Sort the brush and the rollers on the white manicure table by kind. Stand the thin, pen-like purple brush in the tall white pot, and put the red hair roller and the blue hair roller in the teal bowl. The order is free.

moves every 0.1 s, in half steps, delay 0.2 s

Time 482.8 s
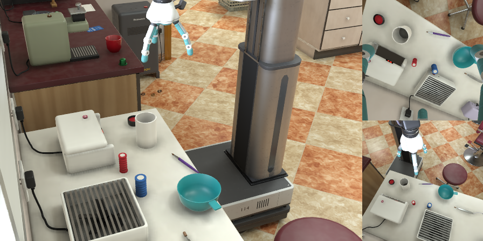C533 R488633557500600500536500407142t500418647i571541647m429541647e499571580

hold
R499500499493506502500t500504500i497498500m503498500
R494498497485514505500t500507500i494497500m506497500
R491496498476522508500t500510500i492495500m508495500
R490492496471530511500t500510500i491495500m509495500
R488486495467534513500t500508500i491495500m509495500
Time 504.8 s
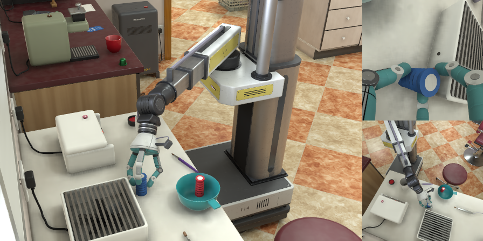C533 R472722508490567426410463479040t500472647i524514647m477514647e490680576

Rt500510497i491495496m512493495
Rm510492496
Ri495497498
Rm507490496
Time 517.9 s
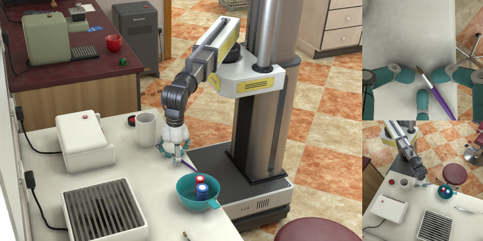C533 R498733552500600500594500467024t500480632i518510632m483510632e507672576

Rt500503500i496498500m504498500
Rt500504500i496498500m504498500
Ri496498500m504498500
Rt500504500i496498500m504497500
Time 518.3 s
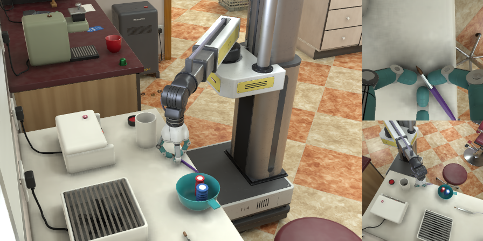C533 R498733552500600500594500467015t500484632i513508632m487508632e507672576

Rt500504500i496498500m504497500
Rt500504500i501500500m504498500
Rt500504500m505498500
Rt500504500m505498500
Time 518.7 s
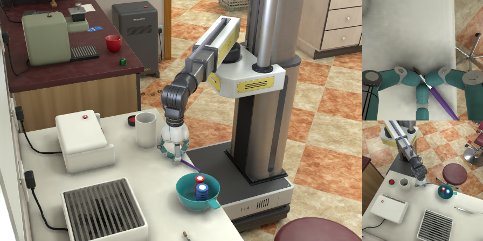C533 R498733552500600500594500467007t500488632i511506633m491505633e507672576

Rt500504500m505498500
Rt500505500
Rt500501499i498499499m502499499
Rt500503498i494497497m505497496
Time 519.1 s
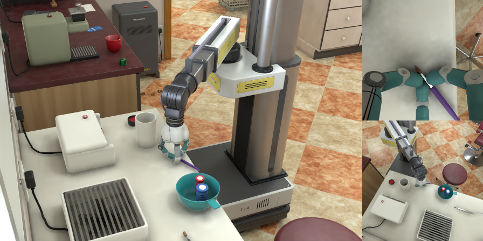C533 R497733552500600500594500467004t500492633i513507633m494504633e506672576

hold
Rt500503498
hold
hold
R500498500
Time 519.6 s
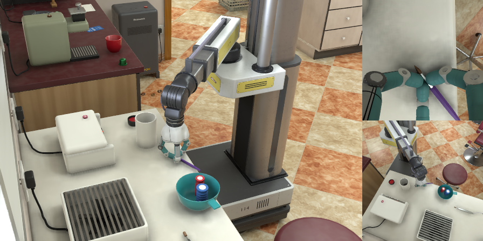C533 R498733552500600500594500467003t500492632i512507632m494504633e506672576

R500488500e499488501
R500470500e499472501
R500454500e499458501
R500444500e499454501
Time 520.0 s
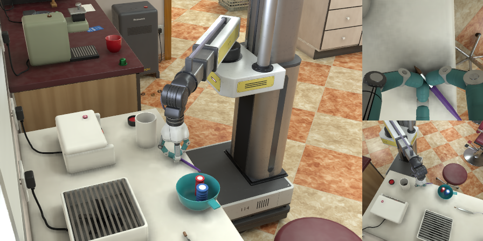C533 R498731552500600500594500467003t500492632i512506633m494504633e506669576

R500440500e499454501
R500440500e499456501
R500442500e499456501
R500444500e499456501
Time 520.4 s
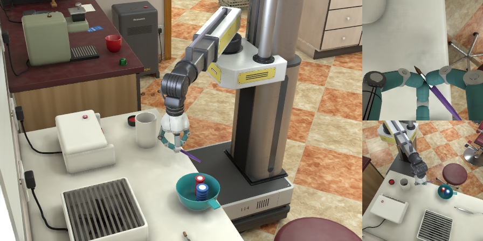C533 R498720552500600500594500467003t500492632i512506633m494504633e506659576

R500454500e500456503
R500470500e500470503
hold
hold
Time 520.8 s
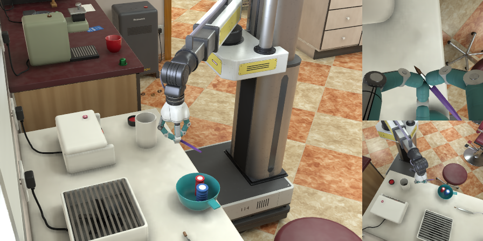C533 R498711552500600500594500467003t500492632i512506633m494504633e506650576

hold
hold
R499500501497502500500
R497500503493510502500
R494500503486522504500
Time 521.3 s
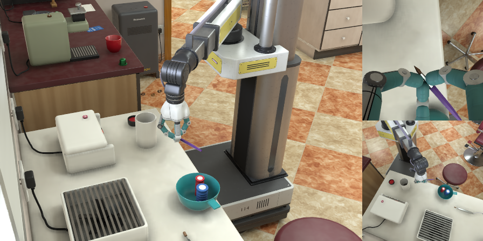C533 R497712552500600500594500467003t500492632i512506633m494504633e506650576

R490498505479536505500
R488492505473546503500
R483486507466556499500
R482482508460564494500
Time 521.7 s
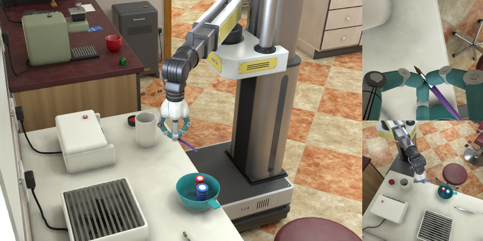C533 R496711552496599488586497449003t500492632i512506633m494504633e508650585

R482476508455566487500
R481470507452566481500
R479466505453566474500
R479464505457564467500
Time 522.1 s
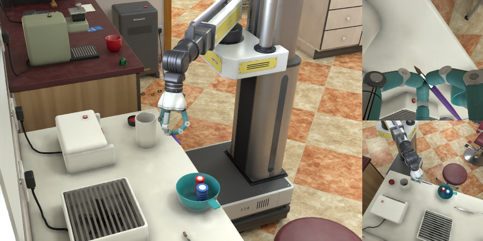C533 R492707553491592462554472420003t500492632i512506633m494504633e508650601

R479462505460560461500
R479462505462558455500
R479464505466554451500
R479466505470550449500
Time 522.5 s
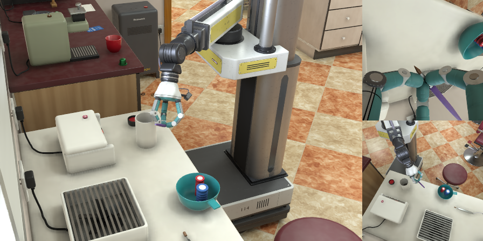C533 R488700553490581442510443419003t500492632i512506633m494504633e506650611

R478470504474548445500
R478474504477546442500
R479478503481544440500
R480480504483544439500
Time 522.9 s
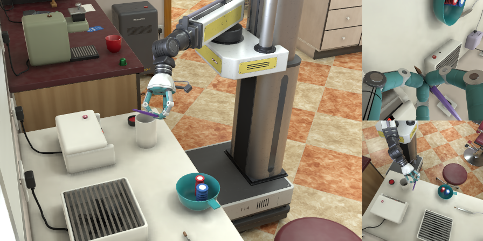C533 R484693554494569428457433439003t500492632i512506633m494504633e502650619

R480480504485542436500
R478482504487540437500
R478482504488538435500
R479482503491536433500
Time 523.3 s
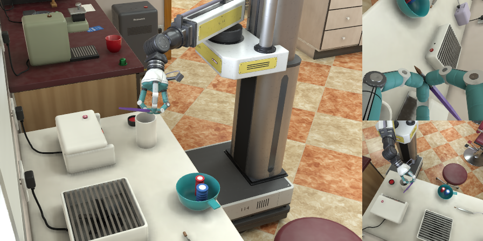C533 R479687554500561421412462471003t500492632i512506633m494504633e494650624

R479484503494534432500
R479486503496534432500
R480488504498532434500
R480488504499530435500
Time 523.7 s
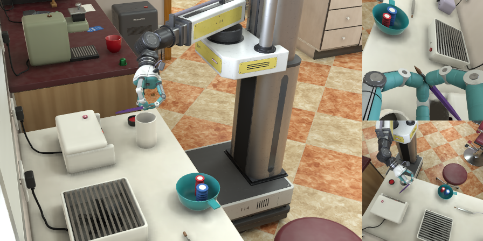C533 R474684555507555417400509498003t500492632i512506633m494504633e487650625

R482490502502528438500
R483494501503526443500
R486496501506522452500
R487498502505518459500
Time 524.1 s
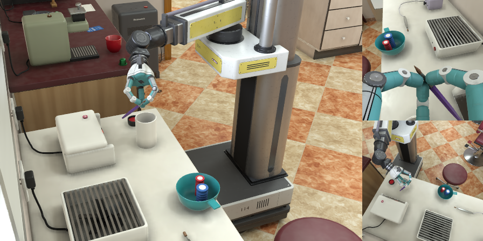C533 R470681556513551415417553519003t500492632i512506633m494504633e480650626

R490498502504514466500
R492500500504510474500
R496500499503506484500
hold
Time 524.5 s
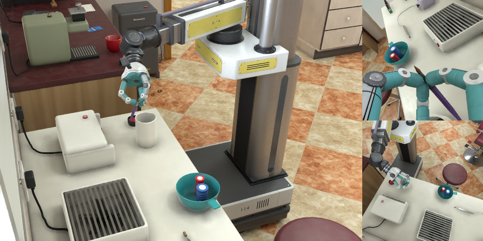C533 R468681556517550415439573530003t500492632i512506633m494504633e476650625

hold
R500510500506500503500
R500522500514500505500
R501534499520500505500
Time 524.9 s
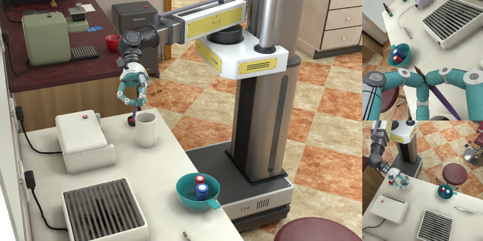C533 R468681556517550415443575533003t500492632i512506633m494504633e476650625

R503538503523500504500
R507536522521500503500
R512528540519500503500i496498497m504497497
R512526549517500505500t500502498
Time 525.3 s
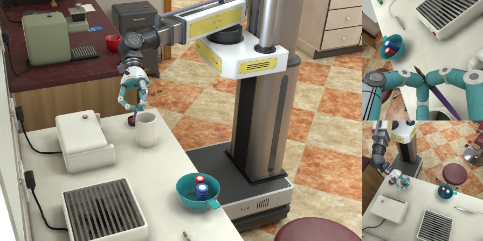C533 R468689556516562423440568543003t500492632i512506633m494504633e477650622

R512530546520500505500i496499498
R508532536523500504500m503498498
R503532527523500504500t500502499
R501528520521500503500
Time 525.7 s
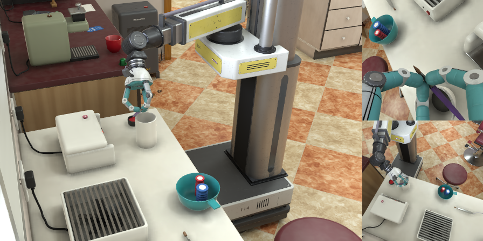C533 R470695566513573432438560552003t500492632i512506632m494504632e481650626

R502522515519500503500
R501516511514500502500
R499510507510500501500
R499506504
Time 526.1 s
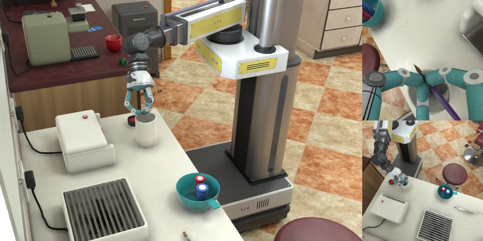C533 R471701571511582444437550559003t500491633i513506632m494503632e482650623

R500502503501500501500
R500500500
hold
Ri497499498
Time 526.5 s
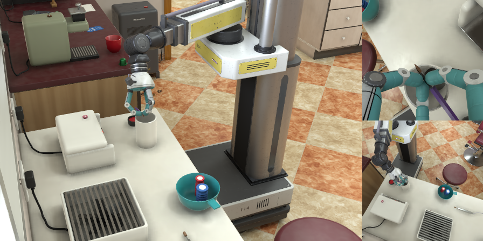C533 R470702572511584446437547561003t500491633i513506632m494503632e482650623

Rt500500499i498500499m500500499
Rt500495499i500501500m495503500
Rt500492500i502502500m492505500
Rm492505500
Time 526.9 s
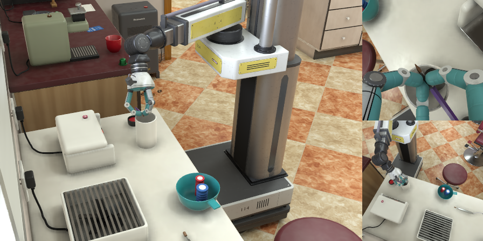C533 R470702572511584446437547561004t500491633i513506632m494503632e482650623

hold
hold
hold
hold
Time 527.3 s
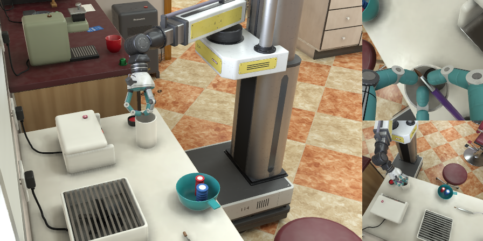C533 R470702572511584446437547561017t500484633i514508632m485508632e482650623

hold
hold
hold
hold
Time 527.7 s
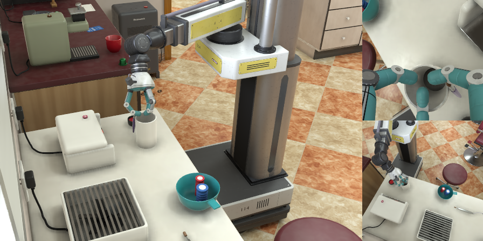C533 R470702572511584446437547561018t500483633i515508632m485509632e482650623

hold
hold
hold
R501492501496500499500t500498500i501501500
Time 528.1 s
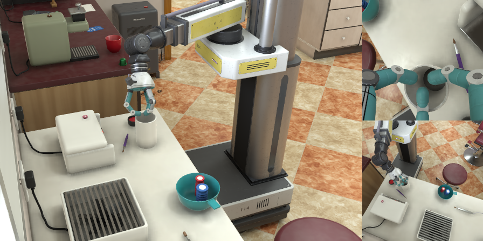C533 R470702572511584446437547561018t500483633i515508632m485509632e482650623

R500484503489500498500t500495500i504503500m496502500
R499476507480500495500t500492500i507504500m493504500
R498470509476500494500t500490500i509505500m491505500
R493462510473500494500t500489501i510506500m490506500
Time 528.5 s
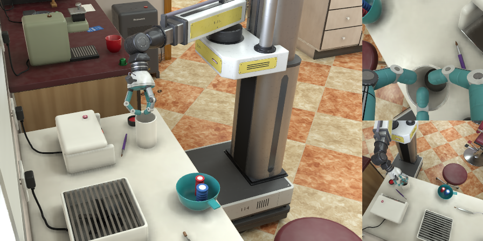C533 R470699572512580442437552558023t500480633i517510632m483510632e481650627

R487454515470500494500t500489504i510506505m490506505
R476454524470500494500t500489508i510506509m490506509
R466458531474500496500t500492508i508505509m492505509
R462466536481500497500
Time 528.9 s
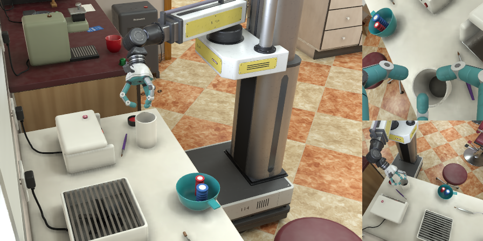C533 R468691574515566426440565546051t500466636i529517635m471517635e478650637

R461476537486500498500t500498502
R465482533490500499500t500498501
R472488526493500499500t500501499
R485494514t500500499
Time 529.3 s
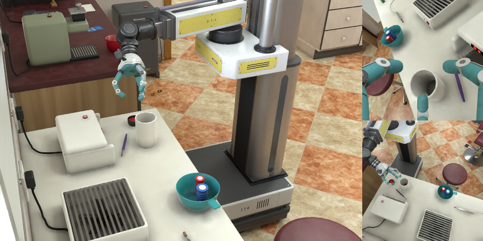C533 R460684582516555418441572537065t500460643i535521643m465521642e471650646

hold
hold
hold
hold
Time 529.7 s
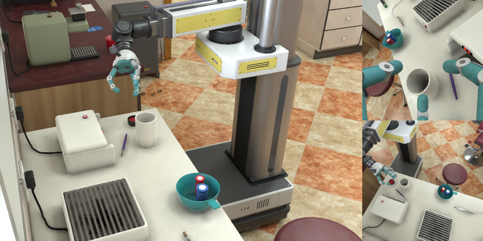C533 R458683584517553417442573535065t500460642i535521643m465521642e470650648

hold
R497504492499500516500t500504496i497498496m503498496
R495510482500500533500t500508491i494496492m506496492
R496518472505498548500t500510491i492495491m508495491
R491522468510496558500t500509495i491495494m509495494
R490528464517494559500i491495497m509495497
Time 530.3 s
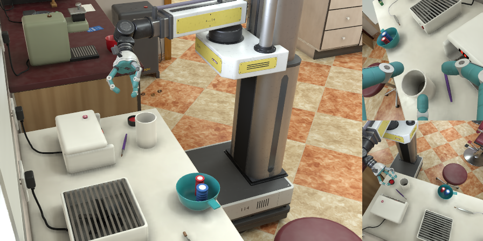C533 R457684582508556418431563536053t500466636i530517637m470517637e474650645

R491532462524494557500i495497499m505497499
R489536461531492552500t500503500i495497500m505497500
R490538464536490546500t500505500
R490540464540490536500t500500499i496497499m505497499
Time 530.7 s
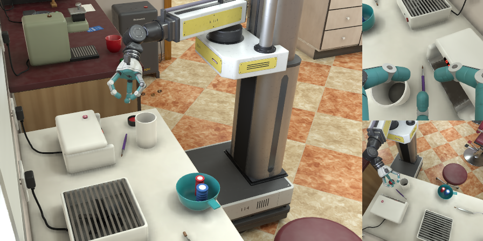C533 R454691574486566426410523538035t500473633i521512633m478513633e483650634

R490540464543488530500t500501500i499500500m501500500
R488540465544486520500i499500500m501500500
R490540469546484512500t500503499i497499498m503498498
R492538476544482502500t500502500i501500500m499500500
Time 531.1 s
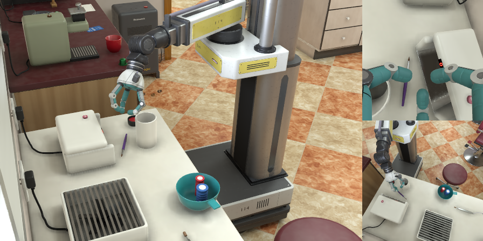C533 R452699566473580446406488530028t500475633i518511633m482511632e485650616

R493534483541484494500
R495528490536486487500
R497524494532486483500
R497518497527490482500
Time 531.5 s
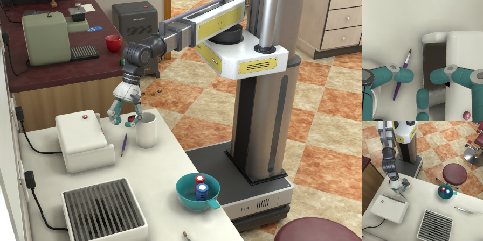C533 R450707562478593470403481514027t500478633i518510632m482510632e478650599

R499512499523492483500
R499508499518494486500
R499504499516498488500
R499504499514498491500
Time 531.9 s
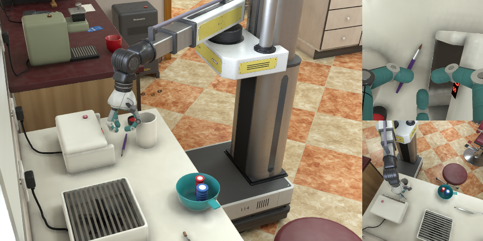C533 R450711562491599488400491504028t500478633i519511632m481511632e471650589

R499502499510498492500
hold
hold
hold
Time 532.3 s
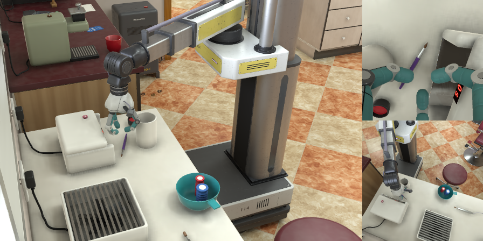C533 R450712562497600496400497502028t500478633i519511632m481511632e467650585

R503500503500502500500i499500500
R502500504t500503498i497498498m503498498
R502498504t500502500i499500500m501500500
Rt500501500i499499500m501500500
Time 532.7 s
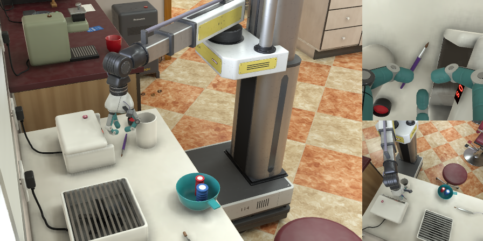C533 R450712563497600496400498503026t500478632i518510632m482510632e468650585

R500500500t500502499i497498499m503498499
Rt500500499i500500501m500500501
Rt500502499i497499499m503498499
R500508500t500500501i501501501m499500501e500508497
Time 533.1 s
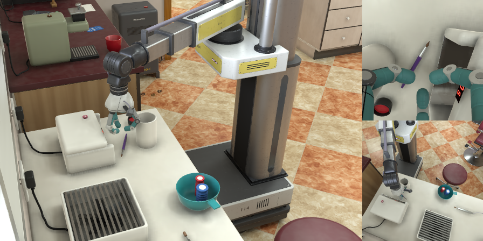C533 R450712563497600496400498503021t500481631i516509632m484509632e468650586

R500524500e500524497
R500542500m499501501e500538497
R500554500e500546497
R500558500e500546497
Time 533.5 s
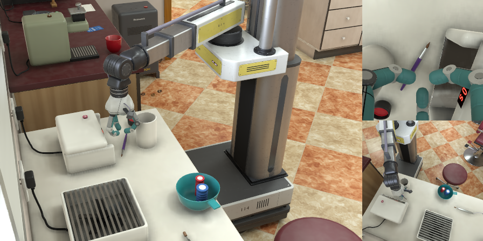C533 R450716563497600496400497503022t500481632i516510632m484509632e468655585

R500558500e500544497
R500556500e500544497
R500558500500500500500e499544499
R500550500e500544500
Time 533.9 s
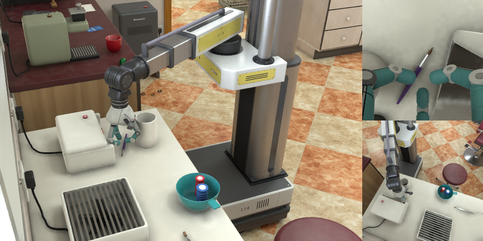C533 R450726563497600496400498503022t500481632i517510632m484510632e468665585

R500538500e500538500
hold
hold
Rt500499502m498500502
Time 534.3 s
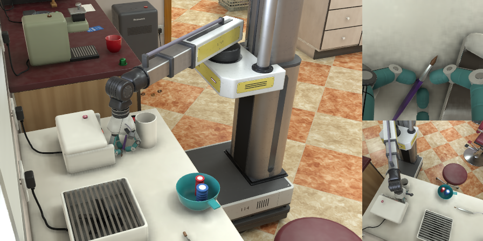C533 R451734563497600496400497503021t500482631i517510632m485510631e468672585

hold
Rt500498502m498500502
Rt500501502i499499501m500499502
Rt500503502i496498501m502498502
Rm503498501
Rt500503501i496497500m503497501
Rt500503501i496497500m503498501
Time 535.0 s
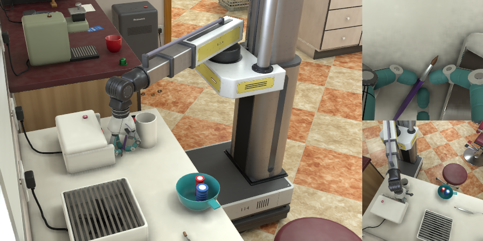C533 R451733563498600496400498503017t500484632i514509633m486509632e468672585

Rt500498501i496497500m503498501
Ri501500500m503497501
Rm503497501
Rm503498501
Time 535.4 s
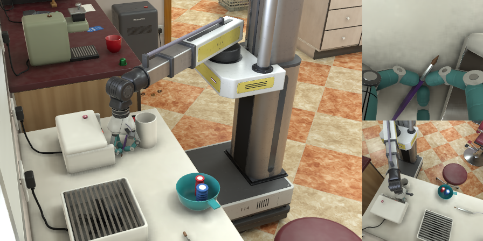C533 R451733563498600496400498503011t500485632i511506632m489507632e468672585

Rm503498501
Rm503498501
hold
Rm503497501
hold
Rm503497501
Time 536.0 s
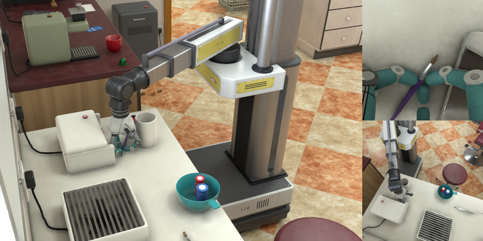C533 R450733563497600497400497503010t500484631i512507632m494505632e467672585

Rm503497501
hold
Rt500501500i498499499m501498499
Rt500503499i495498497m502497497
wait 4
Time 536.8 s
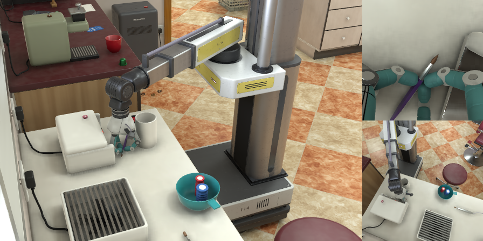C533 R450734563498600496400498503007t500485631i509506630m494506631e468672585

R500498500
R500496500
hold
Rt500503499i499499500m503496499
hold
